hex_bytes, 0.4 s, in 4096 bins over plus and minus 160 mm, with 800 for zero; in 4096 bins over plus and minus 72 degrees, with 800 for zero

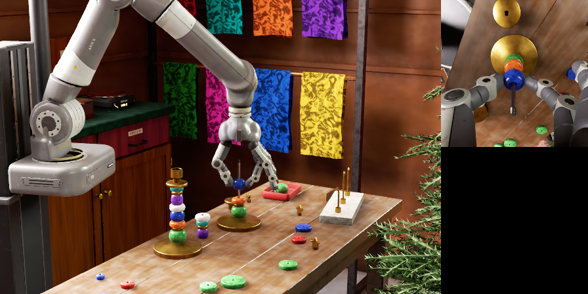R 51 539 1890, 0 100 0, 100 0 -6, 30, tips 0 -28 176, 30 96 176, 0 25 177, -30 95 176. Camera 669, 0 23 97, 100 0 0

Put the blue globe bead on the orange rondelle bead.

7F97FC91D800800800E66800800800800800800800800800800800800
